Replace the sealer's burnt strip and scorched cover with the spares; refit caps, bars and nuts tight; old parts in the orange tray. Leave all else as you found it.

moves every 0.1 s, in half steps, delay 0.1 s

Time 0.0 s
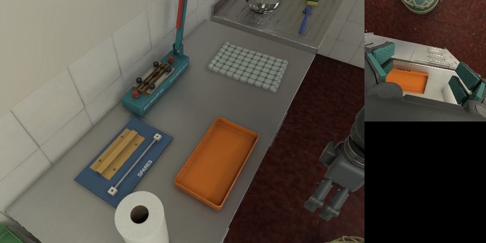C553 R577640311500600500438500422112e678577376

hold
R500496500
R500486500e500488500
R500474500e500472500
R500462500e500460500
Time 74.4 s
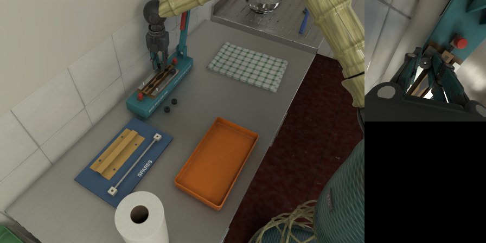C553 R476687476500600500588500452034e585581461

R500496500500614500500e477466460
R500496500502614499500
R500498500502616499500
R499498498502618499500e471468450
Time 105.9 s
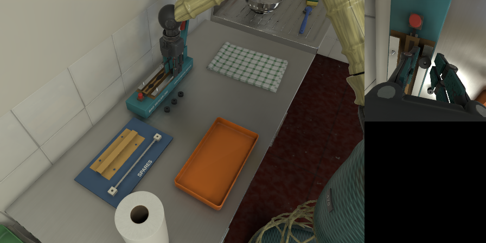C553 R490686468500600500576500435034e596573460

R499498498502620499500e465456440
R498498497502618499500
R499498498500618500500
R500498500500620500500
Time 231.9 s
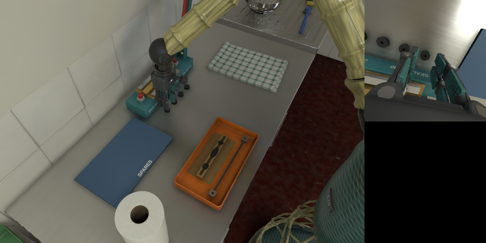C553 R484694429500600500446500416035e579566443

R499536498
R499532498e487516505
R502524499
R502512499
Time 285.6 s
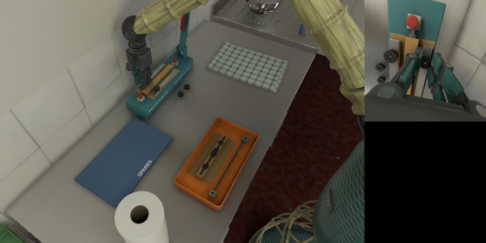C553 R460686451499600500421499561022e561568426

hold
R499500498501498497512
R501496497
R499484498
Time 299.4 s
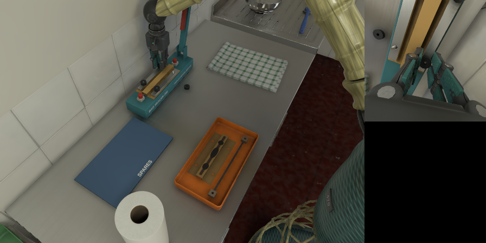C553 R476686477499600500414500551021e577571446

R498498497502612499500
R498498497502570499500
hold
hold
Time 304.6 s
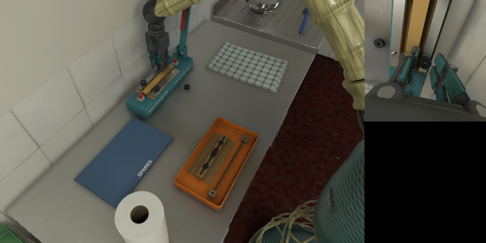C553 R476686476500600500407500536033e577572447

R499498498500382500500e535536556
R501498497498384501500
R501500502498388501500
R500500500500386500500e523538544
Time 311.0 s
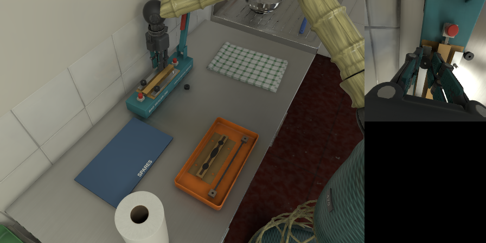C553 R476687477500600500570500429021e592597473

R499496498502608499500
R499496498503610501500e490468478
R499496498503608501500
R499496498502608499500
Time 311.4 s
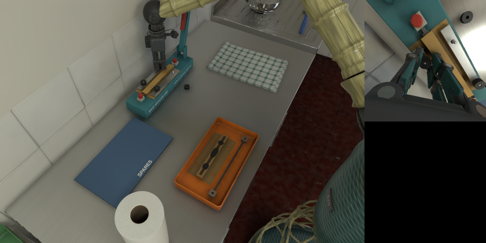C553 R476687477500600500496500400021e590591469

R499496498502610499500e484466468
R499496498502612499500
R499496498502610499500e481464463
R499496498503598498500
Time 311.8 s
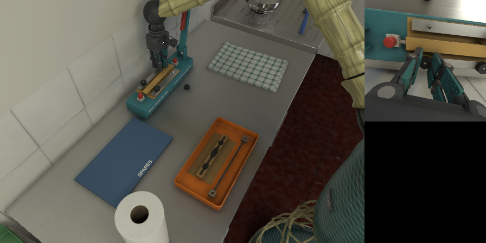C553 R476687477500600499418499443021e585582461

R499496498503584498500e481472467
R499496498502578499500
R499496498502574499500
R499496498502574499500e480476465
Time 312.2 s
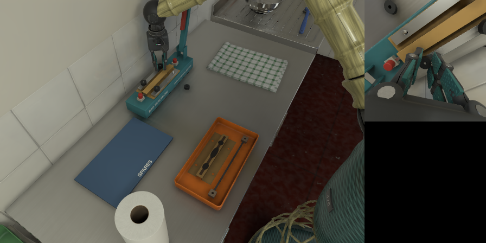C553 R476687477500600499400500493021e582577456

R499496498502574499500
R499496498502574499500
R499496498502574499500e477478465
R499496498502574499500
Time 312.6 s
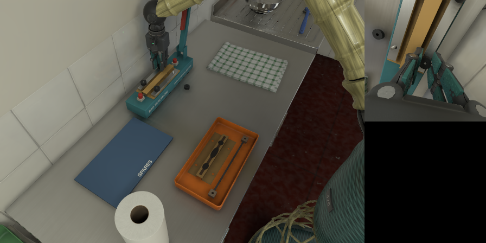C553 R476687477500600500412500547021e578572448

R499496498502574499500
R499496498502574499500e476484459
R499496498502570499500
R499498498500476500500
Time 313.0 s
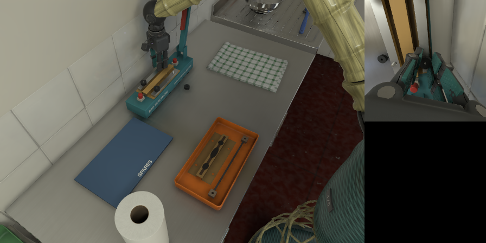C553 R476687477500600500453500588022e572568439

hold
hold
hold
hold
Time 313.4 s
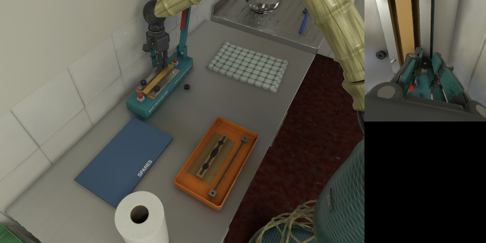C553 R476687477500600500436500577021e573569441

R499500498498498501512
R499496498
R501484497
R505470497500494500500
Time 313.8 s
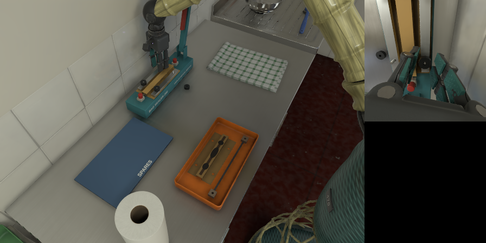C553 R476685477500600499435500576034e574569441

R519466489500482500500
R536472482500464500500e548476518
R548482474500434500500e565484536
R554492473500408500500e574494547
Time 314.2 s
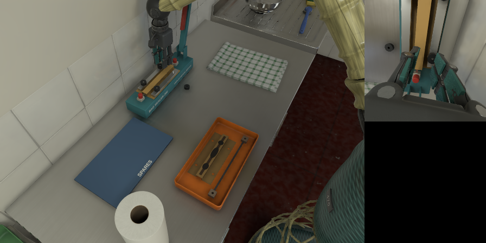C553 R481680474500600500421500561033e580565443

R556498472498398501500e574504552
R555498470498396501500e575510553
R555500470500396500500e573518554
R553504471500396500500e569524555
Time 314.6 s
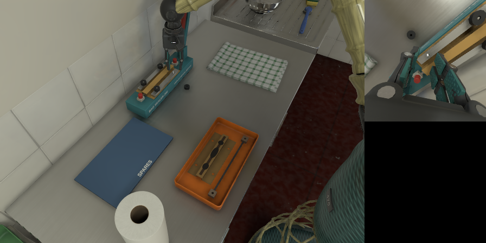C553 R495680467499600500402499480033e600566456

R551512472499396498500e564532553
R548522474499400498500e553538550
R531538482500422500500e530538540
R515550489500450500500e504534527
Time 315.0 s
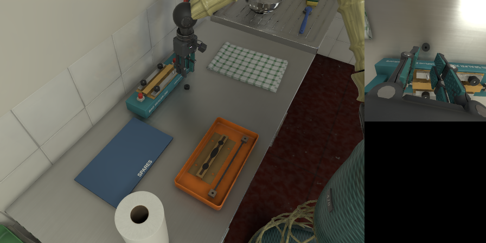C553 R504683463499600500435499424033e610571465

R504552495499476498500e488528516
R501540497e486518508
R502520499
hold
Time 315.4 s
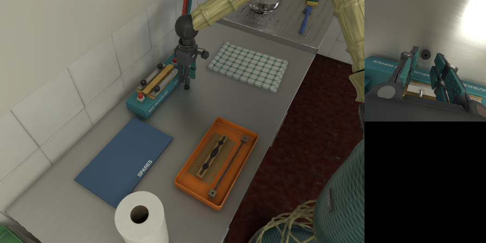C553 R505693462500600499447499415033e609577469

hold
hold
R498510497
R497522495503502501500
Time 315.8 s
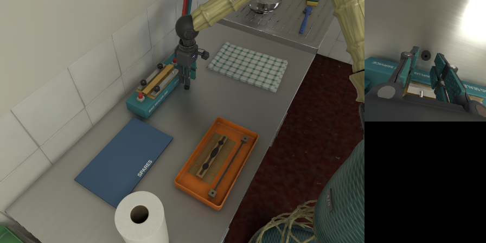C553 R505693462500600499447499415034e610577469

R498534497
R501536497500500500500
R502534499
R500524500
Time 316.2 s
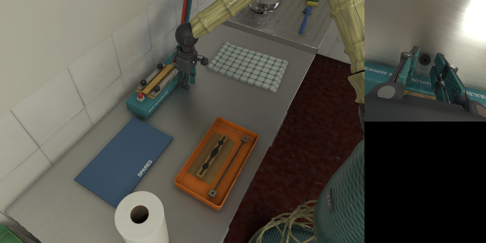C553 R505701461500600500447500415033e606578469

R499512498e496508505
Re500506504
hold
R502500499500500500481
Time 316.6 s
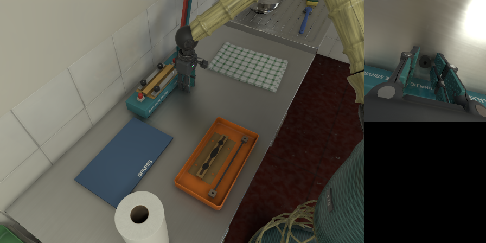C553 R505703461500600500447500415033e605580469

hold
hold
hold
hold
hold
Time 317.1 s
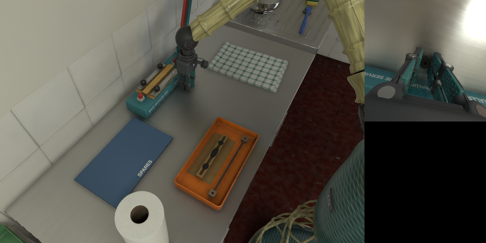C553 R505703461500600500447500415022e605580469

R499484498
R499466498500496500500
R501456497500480500500
R502456499500458500500e528506512
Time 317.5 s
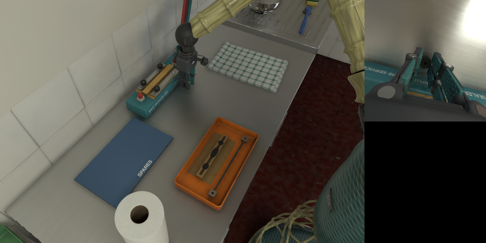C553 R505699461500600500449500414022e606579469

R500456500500432500500e531518521
R500456500500414500500e531524526
R500454500500406500500e530526524
R497454499500404500500e524526521
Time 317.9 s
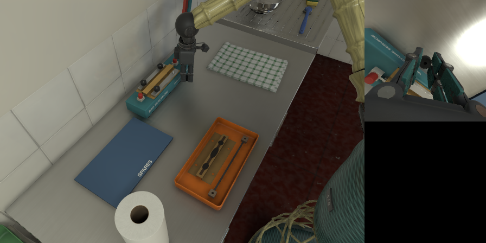C553 R505688461499600500509500400022e614583474

R489458502500400500500e513526518
R481464507500400500500e502524515
R470476513500400500500e485526511
R463486517500400500500e475528508
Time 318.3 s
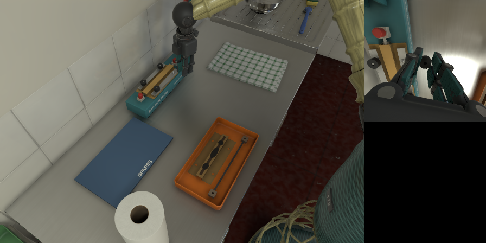C553 R501680463500600500575500434022e615588477

R459496517500410500500e468526505
R458502515501422502500e467522503
R464506514501452502500e469516499
R472510512501478502500
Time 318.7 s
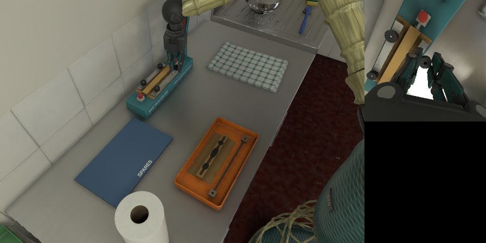C553 R493680466500600500598500481022e610592478

R484508505
hold
R499498498
hold
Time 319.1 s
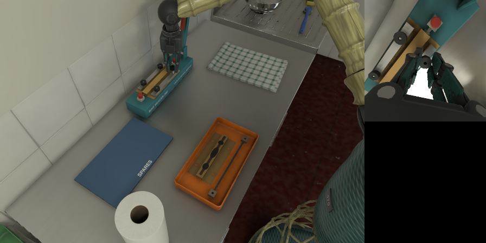C553 R490681468499600500599501486022e606594477

hold
R502502499
R502504499499500498500
R500506500
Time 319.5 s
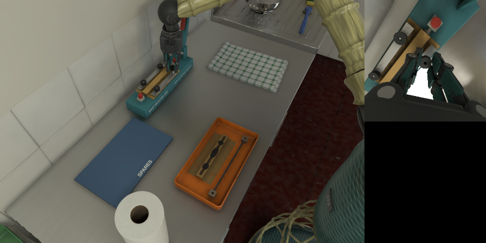C553 R490682468500600500599500486022e606594477

R499506498
R501504497
R502502496
hold
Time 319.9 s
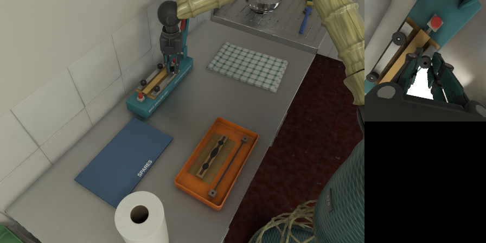C553 R490683468500600500599500486022e605594477

R500500500
hold
R498502501
R499504498
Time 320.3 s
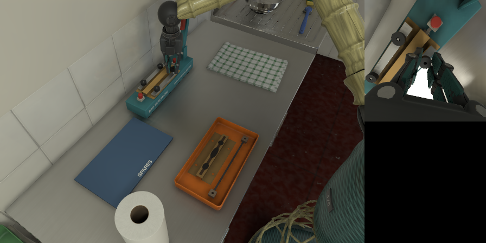C553 R490684468500600500599500486022e605594478

R501506497
R501508497
R502508499
R500508500
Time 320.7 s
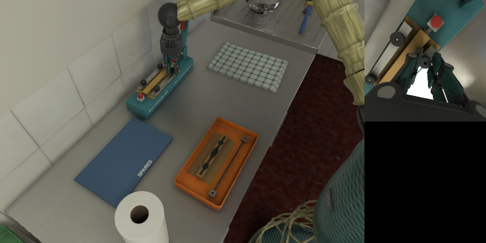C553 R490685468500600500599500486022e605595478

R499506498
R499504498
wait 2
R499502498500544500500
R499500498500588500500e496478489
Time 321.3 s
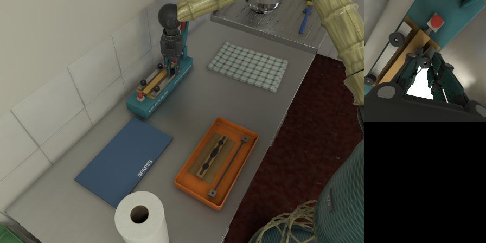C553 R490686468500600500598500482022e605594477

R499500498502606499500
R499500498502606499500e492470482
R499500498502608499500
R499500498502610499500
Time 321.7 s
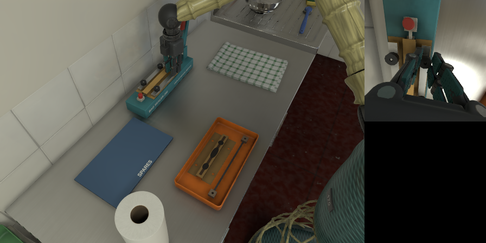C553 R490686468500600500565500424022e603589474

R499500498502612499500e485462470
R499500498502612499500
R499500498502612499500e482458464
R499500498502610499500
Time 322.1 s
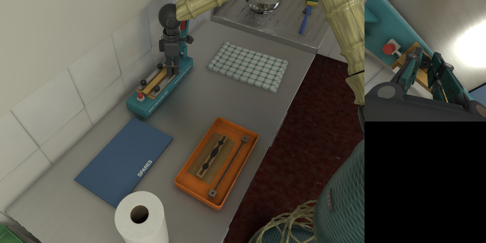C553 R490686468500600500487500401022e600581468

R499500498502612499500e475456457
R499500498502612499500
R499500498502610499500
R499500498501610497500e468460445
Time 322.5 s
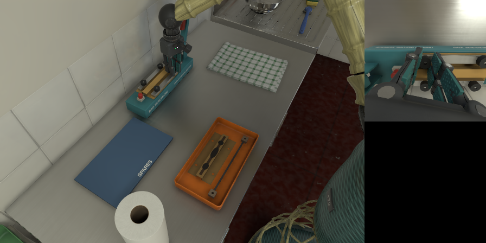C553 R490686468499600500418499443022e596571459

R499500498501610497500
R499500498502610499500e462462439
R499500498502612499500
R499500498502612499500
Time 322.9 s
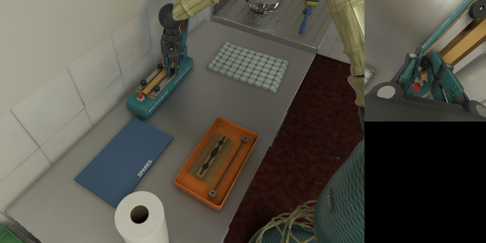C553 R490686468499600500402499522022e589563447

R499500498501610497500e454472429
R499500498501608497500
R499500498502574499500
R499500498502528499500
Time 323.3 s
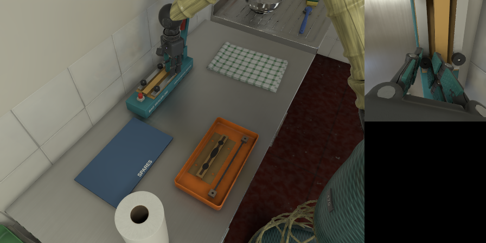C553 R490686468499600500450500587022e579557432

hold
R499498498500500500500
hold
R499500498500496500512e505504509
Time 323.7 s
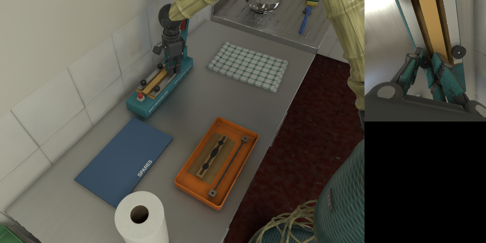C553 R490686468500600500462500593022e577556429

R499500498500458500500e519510533
R502500499500412500500
R503500501500388500500e545526573
R502500499500380500500
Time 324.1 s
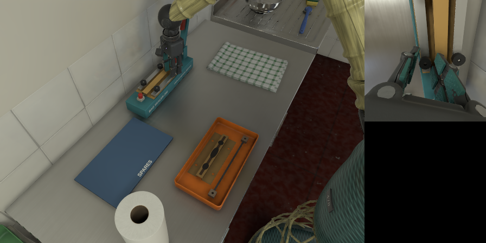C553 R490686468500600500435500576034e581557435

R500498500500380500500e546540575
R499498498499382498500
R500500500497380499500e538546568
R500500500498382501500e536546565
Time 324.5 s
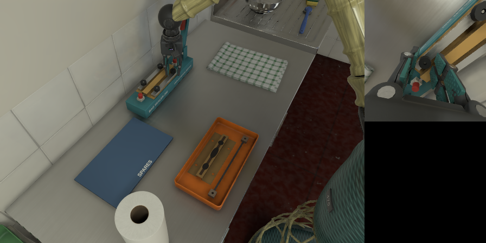C553 R490686468500600500400500496034e591565450

R500500500498384501500
R501500497500384500500e529548550
R501498497500386500500
R501500497498388501500e522546542
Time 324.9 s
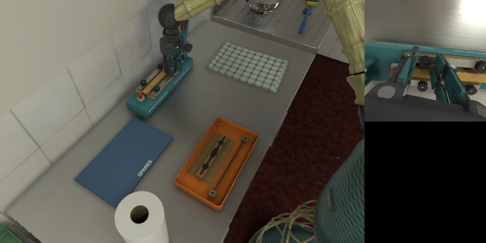C553 R490686468500600500439500420034e597575463

R500500500498390501500
R500500500500390500500e517542534
R499498498500390500500
R501500497500392500500
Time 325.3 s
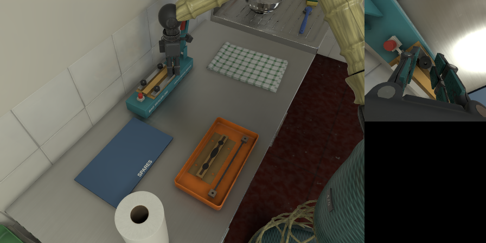C553 R490686468500600500519500402034e602584471

R501500497498392501500e512536525
R501500497500392500500
R500500500500406500481e508530518
R499500498500482500500
